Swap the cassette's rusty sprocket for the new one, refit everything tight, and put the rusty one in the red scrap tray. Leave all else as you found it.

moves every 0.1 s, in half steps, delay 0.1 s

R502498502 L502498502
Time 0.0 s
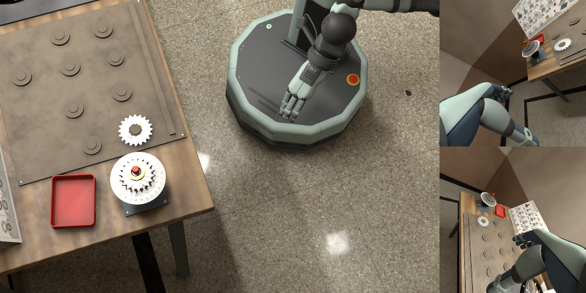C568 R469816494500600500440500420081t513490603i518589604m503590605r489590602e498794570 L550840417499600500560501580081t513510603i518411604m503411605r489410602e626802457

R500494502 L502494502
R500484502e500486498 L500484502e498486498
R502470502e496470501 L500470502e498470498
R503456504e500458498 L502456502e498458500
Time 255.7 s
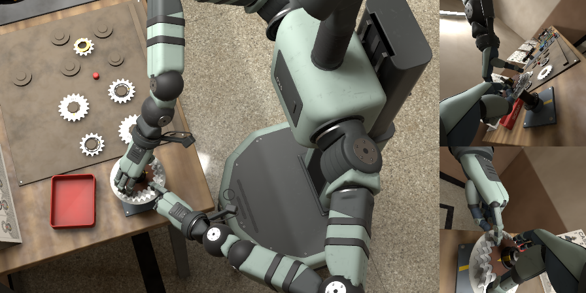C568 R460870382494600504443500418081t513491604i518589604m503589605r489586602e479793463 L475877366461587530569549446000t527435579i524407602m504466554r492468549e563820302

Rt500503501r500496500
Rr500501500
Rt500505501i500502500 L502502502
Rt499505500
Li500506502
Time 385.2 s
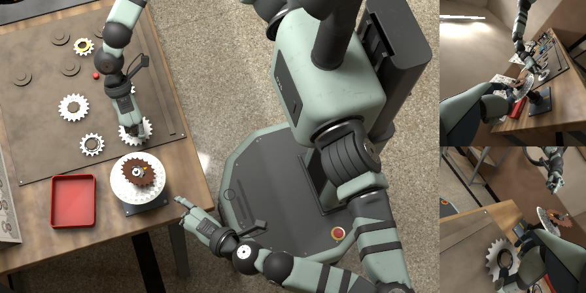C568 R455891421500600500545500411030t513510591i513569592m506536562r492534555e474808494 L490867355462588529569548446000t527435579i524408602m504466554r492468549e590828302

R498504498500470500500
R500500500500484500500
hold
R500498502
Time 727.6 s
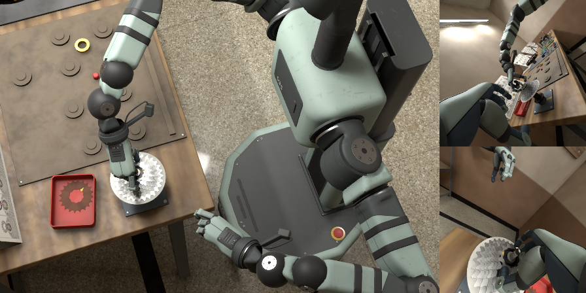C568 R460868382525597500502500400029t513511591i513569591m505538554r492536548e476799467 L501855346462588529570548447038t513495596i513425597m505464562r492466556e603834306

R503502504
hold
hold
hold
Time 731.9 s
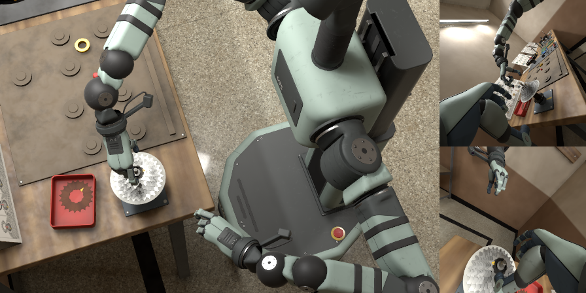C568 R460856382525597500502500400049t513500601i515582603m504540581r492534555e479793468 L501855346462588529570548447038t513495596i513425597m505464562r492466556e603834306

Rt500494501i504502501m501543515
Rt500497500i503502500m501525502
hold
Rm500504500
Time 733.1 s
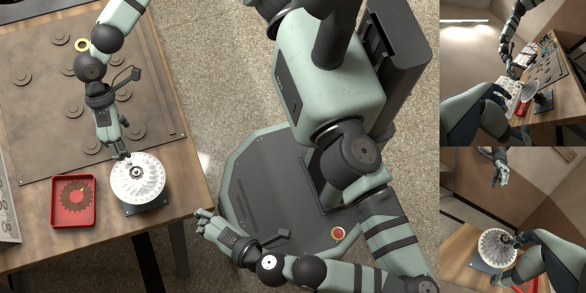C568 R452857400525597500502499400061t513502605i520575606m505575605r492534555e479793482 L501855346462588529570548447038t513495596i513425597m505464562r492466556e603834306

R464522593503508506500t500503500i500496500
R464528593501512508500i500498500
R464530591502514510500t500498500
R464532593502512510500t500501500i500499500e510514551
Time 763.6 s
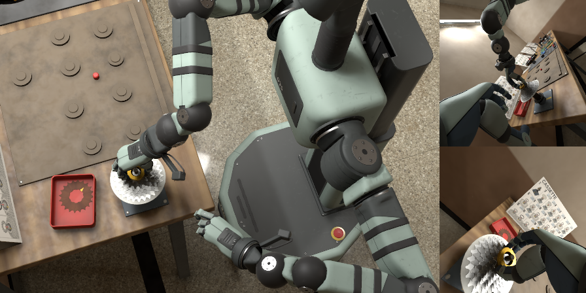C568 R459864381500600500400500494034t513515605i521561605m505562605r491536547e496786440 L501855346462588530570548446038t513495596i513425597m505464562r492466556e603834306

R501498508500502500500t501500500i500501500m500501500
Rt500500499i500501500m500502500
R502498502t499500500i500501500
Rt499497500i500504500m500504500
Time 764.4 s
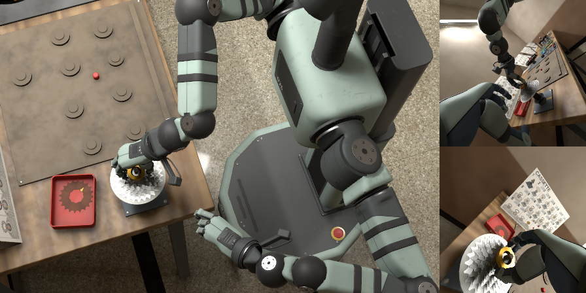C568 R459864382500600500400500497043t514510605i521566605m505566605r491536548e496786439 L501855346462588529570548446038t513495596i513425597m505464562r492466556e603834306

R500498502500442500500r500499505
R503498504500408498500r500499504
R503498506498396498500r500499504
R503498506498394498500
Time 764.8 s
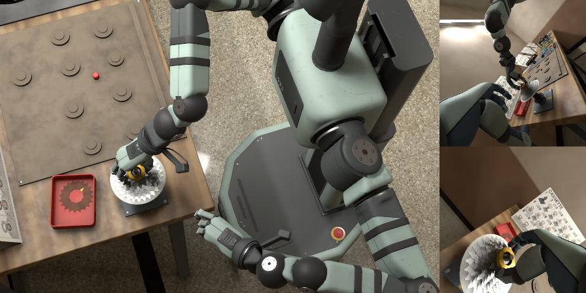C568 R459864381500600501413501450044t513511605i520567605m505567605r491534553e488784456 L501855346462588530569548446038t513495596i513425597m505464562r492466556e603834306

R502498502498394500500
R504500499498392500500
R502500502498392498500
R501498504498392498500
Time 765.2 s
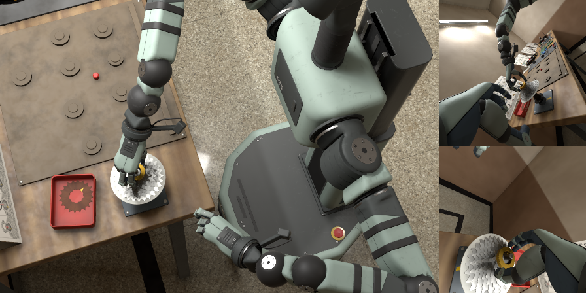C568 R459864382500600501466501406044t513511605i520567605m505567605r491534555e483788468 L501854346462588529569548446038t513495596i513425597m505464562r492466556e603834306

R501498506498394500500
R503500504500396500500
R503500504500394500500
R503500504500394498500
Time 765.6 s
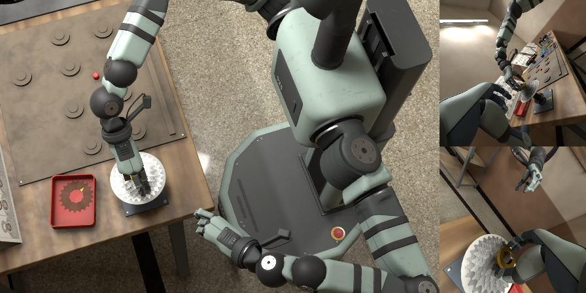C568 R459864382500600500553501415044t513511605i520567605m505567605r491534555e480796458 L501855346462588529570548446038t513495596i513425597m505464562r492466556e603834306

R503498506500394498500
R503500506500396500500
R503502506500396500500
R503500506500412500500t500503500i500497500m501497500e530578412
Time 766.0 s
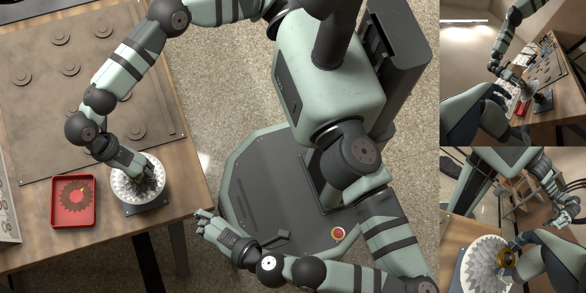C568 R459864382500600500598500480044t513511605i520567605m505567605r491534555e483810438 L501855346462588529570548446038t513495596i513425597m505464562r492466556e603834306

R505500505500452500500t500505500i500495500m501495500
Rt500505500
R503498508t499500500i500495500m500495500
R503498508502500500500i500495500m500495500
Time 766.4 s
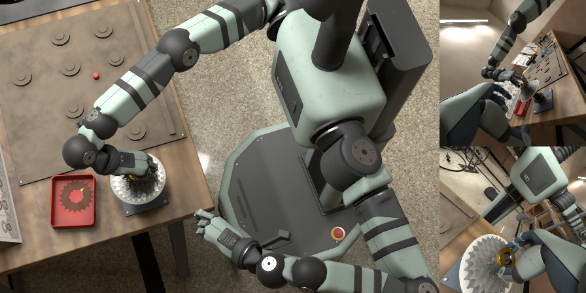C568 R459865382500600499599500511037t513513605i520563605m506563605r491534555e485814432 L501855346462588529570548446038t513495596i513425597m505464562r492466556e603834306

Ri500495500m499500500
Rt501503500i499499500m500499500
Rt501509499i499498499m500497499r500500499
Rt501515498i499496499m500494498r500500497
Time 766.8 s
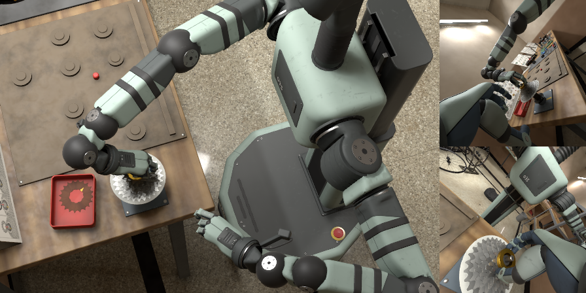C568 R460864382500600501599500511036t512512605i520560606m505562606r491534555e486815431 L501855346462588529569548446038t513495596i513425597m505464562r492466556e603834306

Rt501512498
R503500504498516500500i499495499m500494498
R502500502500556500500r500500498
R502498502500588500500t501511498i499494499r500500498
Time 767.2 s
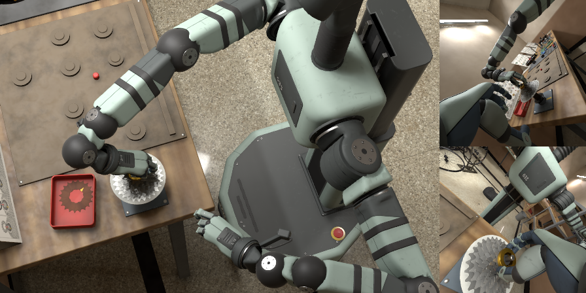C568 R459865382500600500600500501034t512514605i520560605m505562605r491534552e484810436 L501855346462588530569548446038t513495596i513425597m505464562r492466556e603834306

R502498502500602500500r500500498
R500498502500606500500t501512498m499493499r500501498
R500498502500606502500t501514497i499493498m499492498r500501498
R500498500500608502500t501515497i499492498m500491498r500501498
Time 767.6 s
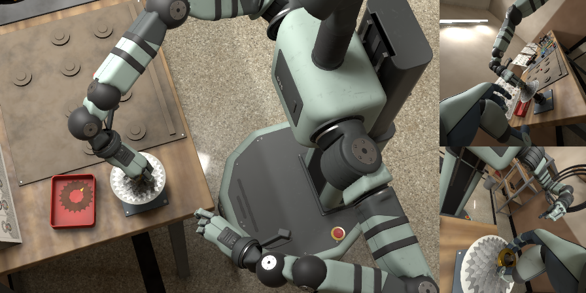C568 R460865382501600500579500439034t512515604i520560605m505562605r491534550e480800452 L501855346462588529569548446038t513495596i513425597m505464562r492466556e603834306

R498498500500608500500r500501498
R496498503500606500500m500491498e499484555
R496500503500606502500
R496500503500606502500
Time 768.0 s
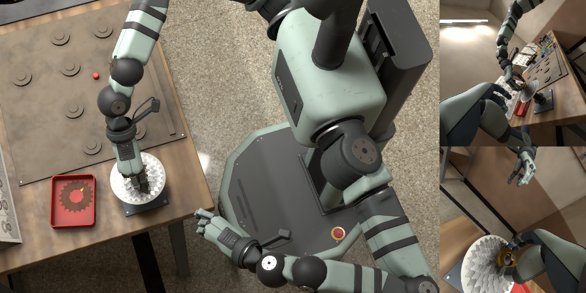C568 R460864381501600500500500400033t512515604i520560605m506562605r491536547e479793470 L501854346462588529569548446038t513495596i513425597m505464562r492466556e603834306

R497498505500606500500
R497498505502606500500
R497500505502608502500e539478413
R497498507502608502500
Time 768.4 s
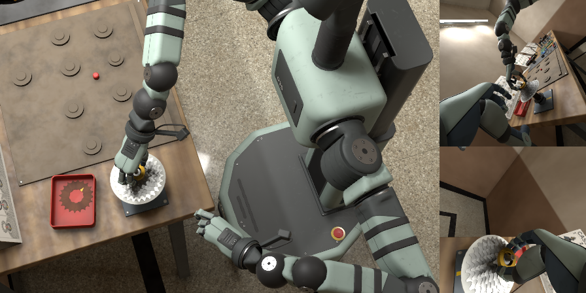C568 R459864381501600500429500430033t512515604i520560605m506562605r491536547e486786459 L501855346462588530570548446038t513495596i513425597m505464562r492466556e603834306

R497498507502608500500
R499498506502594500500
R503498506500554502500
R503498508500518502500
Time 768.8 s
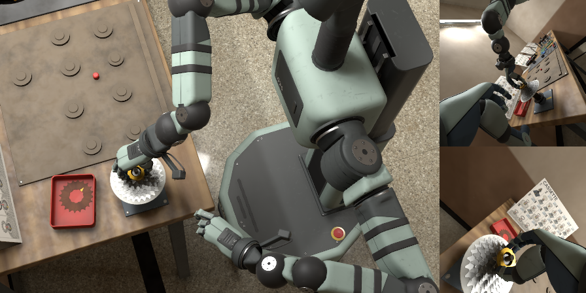C568 R459864381500600500400500494034t513515604i520560605m506562605r491536547e495787440 L501855346462588530570548446038t513495596i513425597m505464562r492466556e603834306

hold
hold
hold
R503498504500500500500
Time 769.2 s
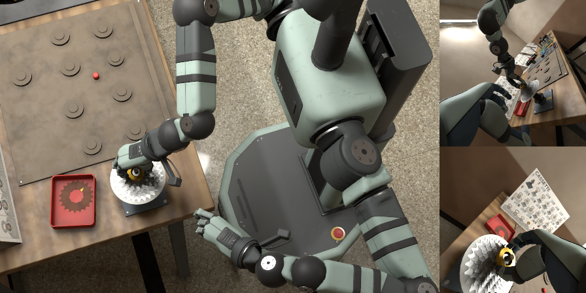C568 R459864381499600500400499497034t514515604i520560605m506562605r491536547e495787439 L501855346462588529570548446038t513495596i513425597m505464562r492466556e603834306

hold
hold
hold
R503498504500500500500
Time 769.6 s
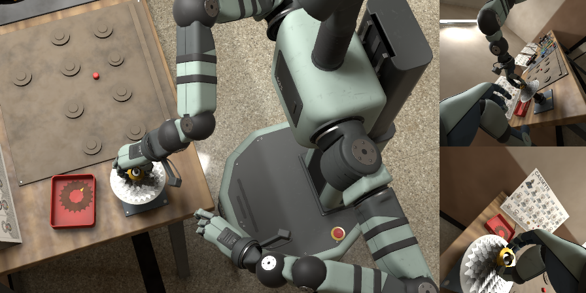C568 R459864381499600500400499498034t513515604i520560605m505562605r491536547e495787439 L501855346462588529570548446038t513495596i513425597m505464562r492466556e603834306

Rt498515498
hold
hold
Rt499513498i499494499m500493498
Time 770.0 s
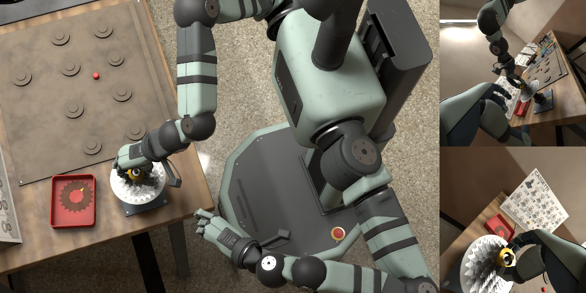C568 R459864381499600500400499498034t513515605i520560605m505562605r491536547e495787439 L501855346462588529570548446038t513495596i513425597m505464562r492466556e603834306

Rt500505499i500497499m500497499
R501498506500496498500t500499500i500501500m500501500e504496499
hold
R503498506t500499500i500501500m500501500
Ri500501500m500501500
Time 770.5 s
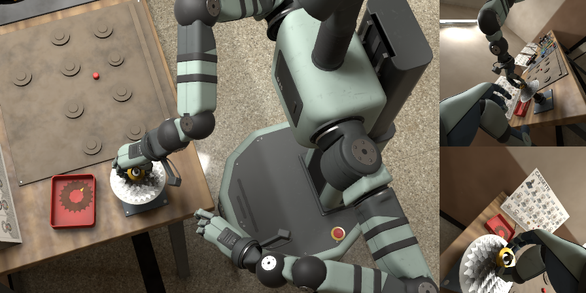C568 R459864382500600500400500497037t513513605i521562605m506563606r491536547e496787440 L501855346462588529569548446038t513495596i513425597m505464562r492466556e603834306

Rt500498500i500502500m500502500
Rt500496500i499504500m500504500
hold
Rt500499500r500499503
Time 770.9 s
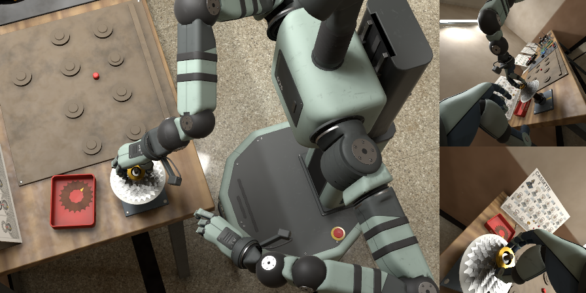C568 R459864382500600500400500497042t513510605i520565605m506566606r491536547e496787440 L501855346462588529569548446038t513495596i513425597m505464562r492466556e603834306

R500500502500498500500t499501500r500499504
R500498502500464500500i500501500r500499505e493484530
R503496504500422500500r500499505
R503496506500400500500t500501500
